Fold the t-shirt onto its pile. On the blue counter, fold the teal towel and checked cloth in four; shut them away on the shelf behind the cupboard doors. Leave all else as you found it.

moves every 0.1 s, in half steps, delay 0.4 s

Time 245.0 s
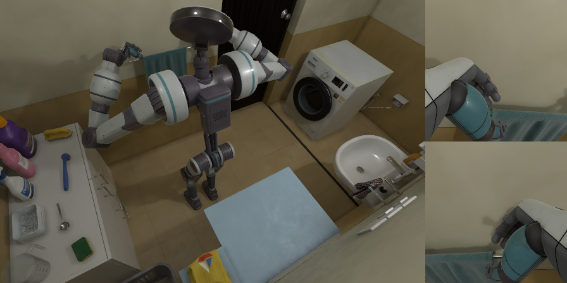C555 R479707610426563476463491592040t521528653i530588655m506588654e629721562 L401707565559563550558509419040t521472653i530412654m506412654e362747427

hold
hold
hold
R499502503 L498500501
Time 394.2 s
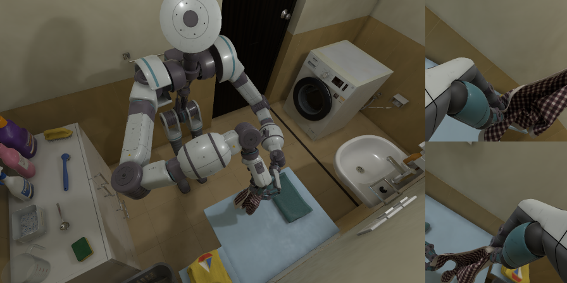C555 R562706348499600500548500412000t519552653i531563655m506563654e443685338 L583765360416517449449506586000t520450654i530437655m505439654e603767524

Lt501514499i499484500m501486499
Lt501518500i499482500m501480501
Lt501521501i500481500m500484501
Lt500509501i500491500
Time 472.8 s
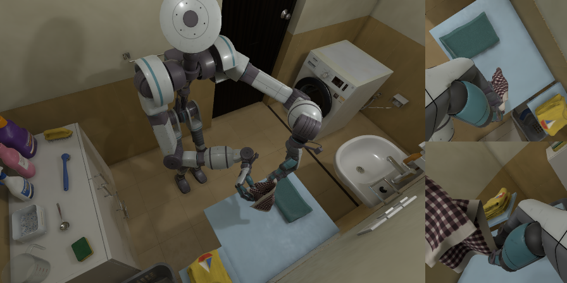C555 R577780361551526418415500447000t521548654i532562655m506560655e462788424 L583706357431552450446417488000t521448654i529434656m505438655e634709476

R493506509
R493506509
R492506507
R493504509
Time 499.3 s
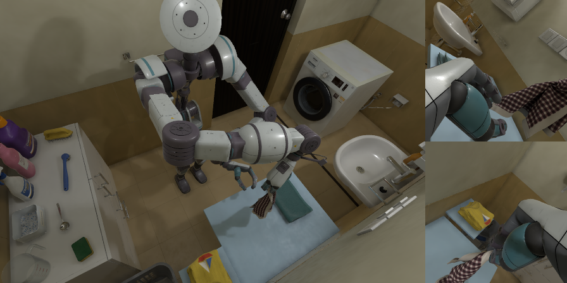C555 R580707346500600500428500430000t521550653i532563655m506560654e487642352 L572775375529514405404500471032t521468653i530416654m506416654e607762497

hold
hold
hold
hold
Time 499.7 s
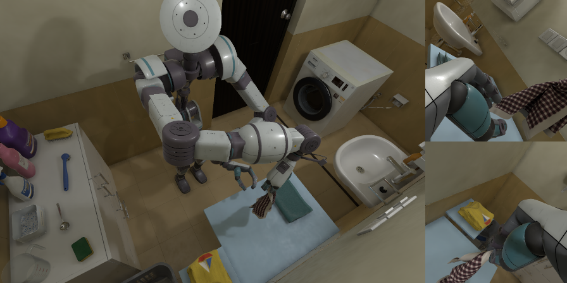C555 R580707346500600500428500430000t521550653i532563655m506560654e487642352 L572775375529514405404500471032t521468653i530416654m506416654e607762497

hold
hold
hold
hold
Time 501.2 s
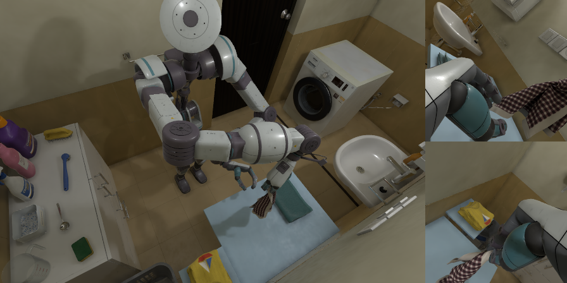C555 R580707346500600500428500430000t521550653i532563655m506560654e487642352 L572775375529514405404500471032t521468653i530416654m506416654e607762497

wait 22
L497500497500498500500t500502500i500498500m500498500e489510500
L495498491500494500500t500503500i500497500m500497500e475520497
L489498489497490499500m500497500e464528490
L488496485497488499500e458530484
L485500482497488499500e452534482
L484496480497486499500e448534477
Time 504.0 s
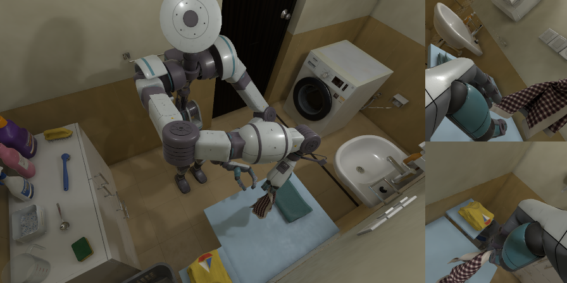C555 R580707346500600500428500430000t521550653i532563655m506560654e487642352 L572775375530514406405500470033t521469653i530415654m506415655e606763497

L484498480497486499500e446532476
L485498482498486501500e446530476
L485498482497484499500e446526476
L482498481499484498500e443526474
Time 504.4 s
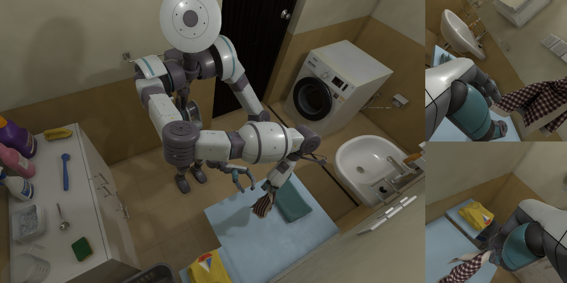C555 R580707346500600500428500430000t521550653i532563655m506560654e487642352 L570774372538513408407500462038t521471653i530413654m506413655e598769494

L484496480497486499500e444524472
L484498480498486501500e445522474
L486498480497486499500e445520474
L490494478497484499500e444514472
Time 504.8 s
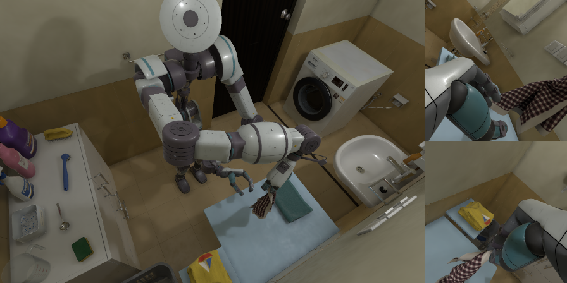C555 R580707346500600500428500430000t521550653i532563655m506560654e487642352 L567774368547511413412500452038t521471653i530413654m506413655e587775489

L490498478497486499500e444514472
L489496476497486499500e446512471
L491498476499486496500e446510469
L492496473499486496500e447506467
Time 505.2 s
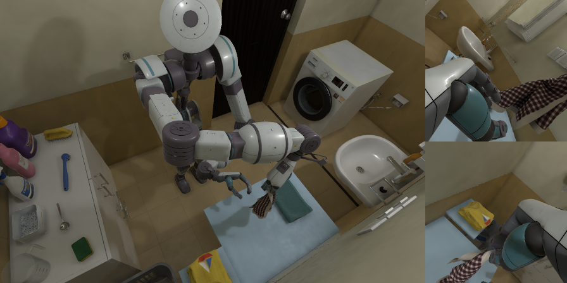C555 R580706346500600500428500430000t521550653i532563655m506560654e487642352 L565773364556510418417500443038t521471653i530413654m506413655e575779483

L492496473497486499500e447504467
L490496474497486499500e447502467
L493496475497486499500e448502470
L494498479497488499500e451500473
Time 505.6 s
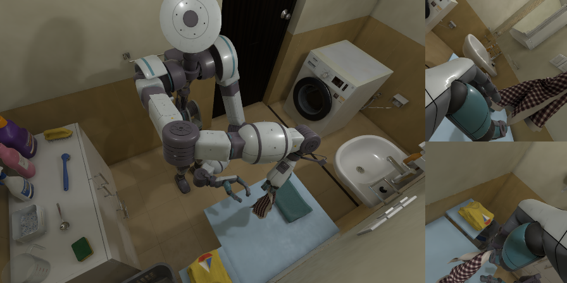C555 R580707346500600500428500430000t521550653i532563655m506560654e487642352 L563773359565508424424501435038t521471653i530413654m506413655e564782477

L495498482497490499500e459500481
L495498487499492498500e465500487
Le478502493
hold
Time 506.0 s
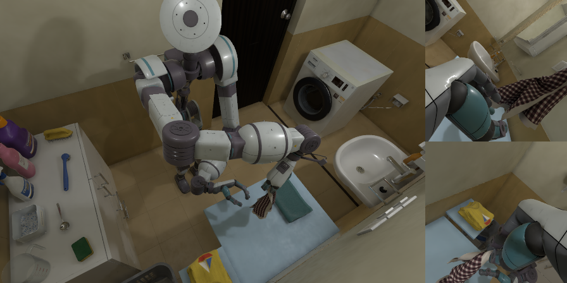C555 R580707346500600500428500430000t521550653i532563655m506560654e487642352 L562772354572506431431500428038t521471653i530413654m506413655e553782471

hold
hold
hold
hold
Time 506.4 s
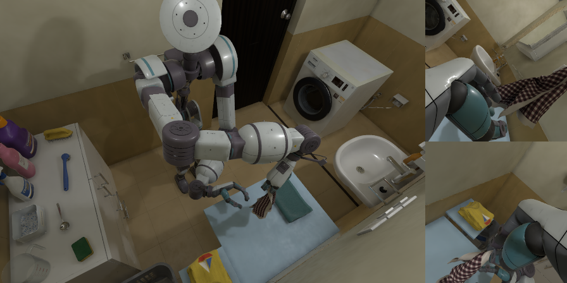C555 R580707346500600500428500430000t521550653i532563655m506560654e487642352 L561772352575505435434500425038t521471653i530413654m506413655e546783467

hold
hold
hold
hold
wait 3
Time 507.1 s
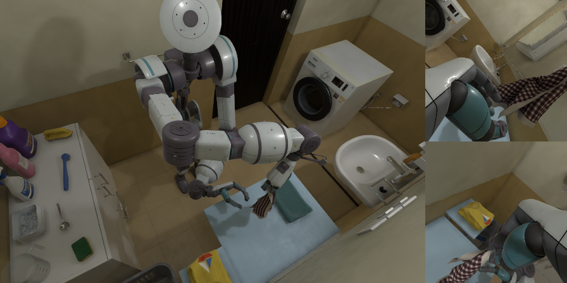C555 R580707346500600500428500430000t521550653i532563655m506560654e487642352 L561772352575505434434500425038t521471653i530413654m506413655e546783467

L502500499
L506500498
L509498495
L512498491
L515498490498500501500
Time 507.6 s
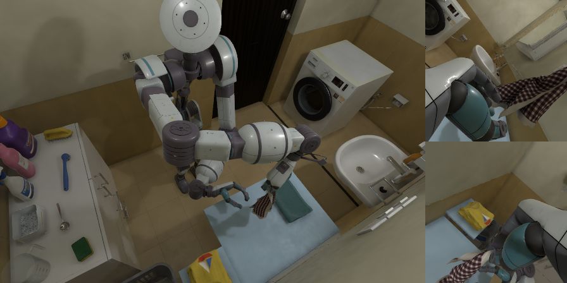C555 R580707346500600500428500430000t521550653i532563655m506560654e487642352 L561772352575505434434500425038t521471653i530413654m506413655e546783467

L519498488
L522496490e498500501
L522496490e496500500
L522498490e500498496
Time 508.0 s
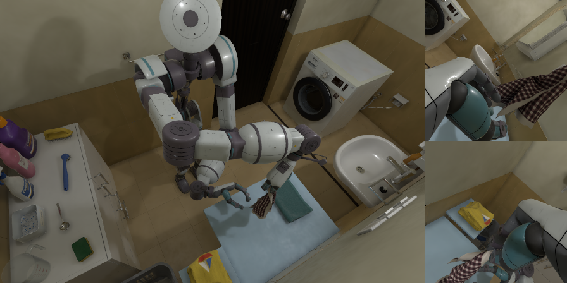C555 R580707346500600500428500430000t521550653i532563655m506560654e487642352 L563772351575505434434500425038t521471653i530413654m506413655e547782467

L522498490500498500500e505496492
L522498490500496500500e507494489
L521498492500496500500e511490485
L521498492500494500500e518488485
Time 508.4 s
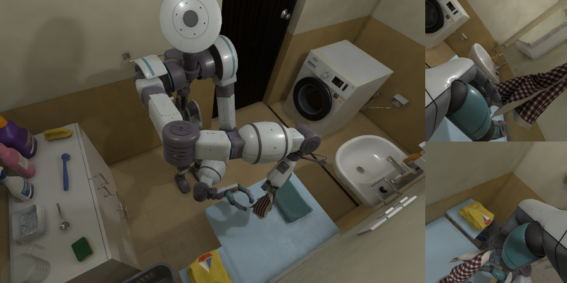C555 R580707346500600500428500430000t521550653i532563655m506560654e487642352 L568771349575505434434500425038t521471653i530413654m506413655e547782466

L518498495e514490486
L512502498
L506498498500498500500
L502498499
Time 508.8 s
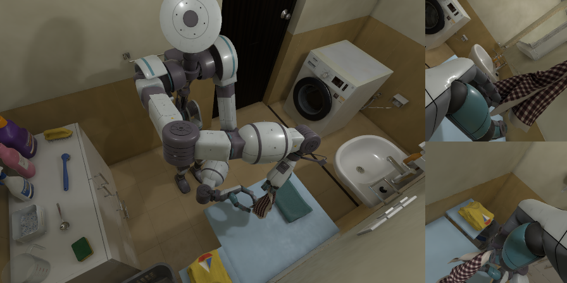C555 R580706346500600500428500430000t521550653i532563655m506560654e487642352 L572770347577505436436500423038t521471653i530413654m506413655e548781464

hold
hold
hold
hold
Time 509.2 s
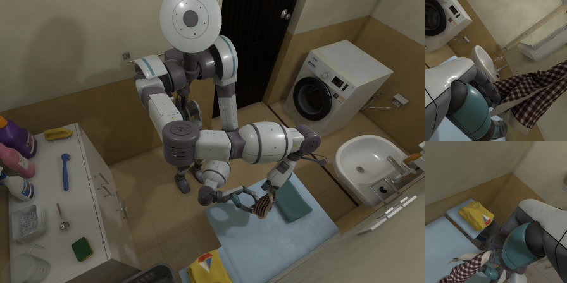C555 R580707346500600500428500430000t521550653i532563655m506560654e487642352 L575771347578505438438500422038t521471653i530413654m506413655e550779462

hold
hold
hold
hold
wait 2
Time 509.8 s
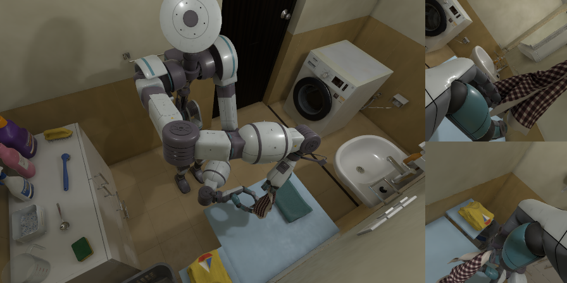C555 R580707346500600500428500430000t521550653i532563655m506560654e487642352 L575770347578505438438500421038t521471653i530413654m506413655e550779462

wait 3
Lt500498500i500501500m500502500
Lt500495500i500504500m500505500
Lm500505500
Lt500496500i500504500m500505500
Lt500497500i500504500m500505500
Lt500497500i500504500m500505500
Lt500497500i500504500m500505500
Lt500497500i500504500m500505500
Lt500496500i500504500m500505500
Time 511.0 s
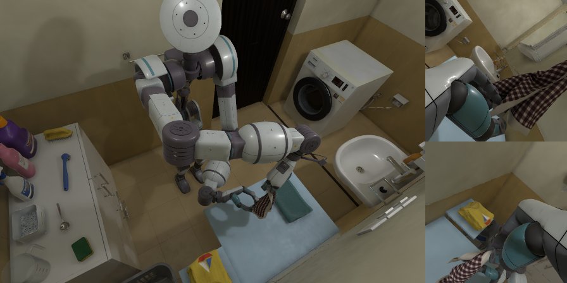C555 R580707346500600500428500430000t521550653i532563655m506560654e487642352 L575770347578505438438500421028t521466653i530417654m506419655e550779462

Lt500496500i500504500m500505500
Lt500496500i500505500m500505500
Lt500496500i500505500m500505500
Lt500496500i500505500m500506500
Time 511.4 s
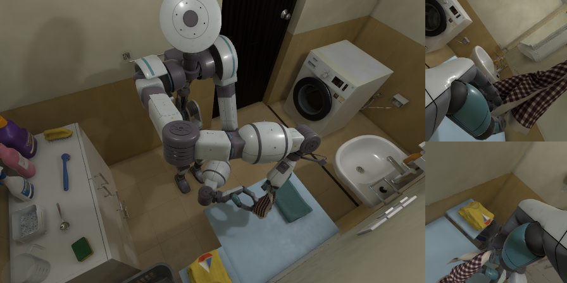C555 R580707346500600500428500430000t521550653i532563655m506560654e487642352 L575770347578505438438500421019t522463653i530422654m506425655e550779462

Lt500496500i500505500m500506500
Lt499496500i500505500m500506500
Lt499496500i500505500m500506500
Lt500496500i500505500
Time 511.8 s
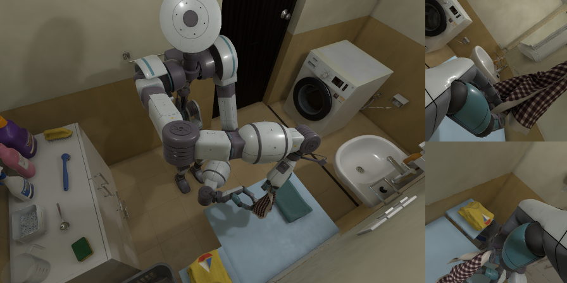C555 R580707346500600500428500430000t521550653i532563655m506560654e487642352 L575770347578505438438500421009t522458653i530428655m506431655e550779462

Lt500496500i500506500
Lt500495500i500506499
Lt500494500
Lt500496499i500503499
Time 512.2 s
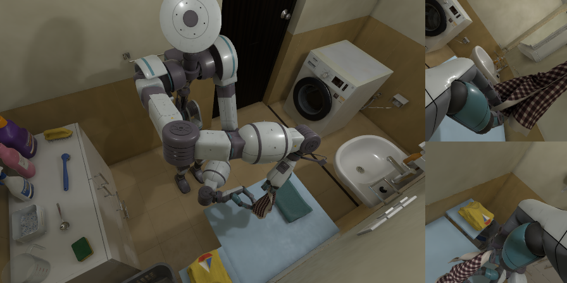C555 R580707346500600500428500430000t521550653i532563655m506560654e487642352 L575770347578505438438500421000t521454653i530433655m506438655e550779462

Lt501487496i499510497m501504498
Lt503477491i499517493m501507495
Lt504470487i498522490m501510494
hold
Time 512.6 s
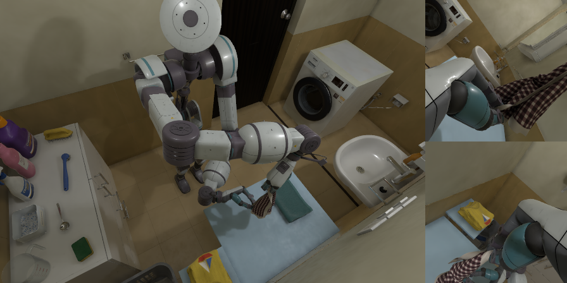C555 R580707346500600500428500430000t521550653i532563655m506560654e487642352 L575770347578505438438500421000t521453654i530435655m506439655e550779462

Li497521491
Lm501508496
hold
Lt504470488
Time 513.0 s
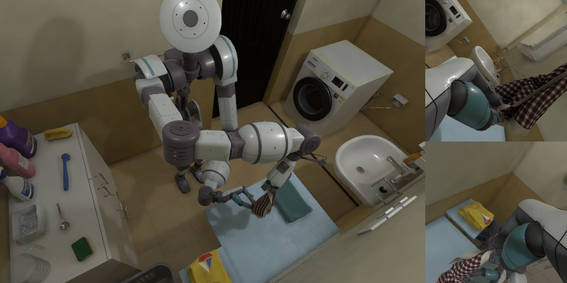C555 R580707346500600500428500430000t521550653i532563655m506560654e487642352 L575770347578505438438500421000t521452654i532437655m506440654e550779462

hold
hold
hold
hold
